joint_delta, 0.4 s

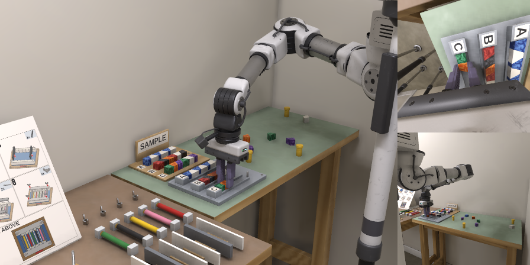R joints 6 99 -106 124 -92 72 12, 474 318 36, 0 1 -100, 97 26 0, 19. Torso joints 627. Base. Camera -589 1162 701, 76 -54 -36, -57 -82 1

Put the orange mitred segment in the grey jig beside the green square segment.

R501500500503496497503516 B500500500
